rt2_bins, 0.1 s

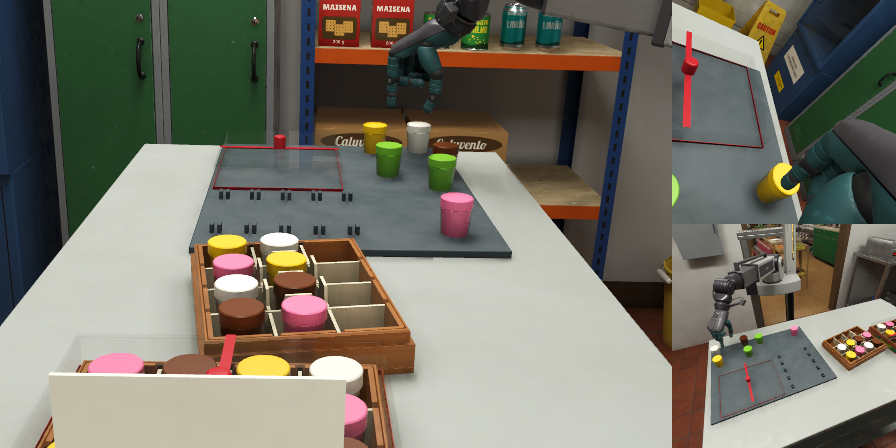R 709 -290 989, 0 1 -100, 87 -49 -1, 30, tips 15 14 122, 15 82 123, 6 36 87, -8 31 78, -18 32 70. Base. Camera 669 1034 1240, 11 -94 -33, -99 -12 3

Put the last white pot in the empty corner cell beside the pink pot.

0 124 112 125 127 128 127 172 128 128 128 128 128 128 128 128 128 128 128 128 128 128 128 128 128 128
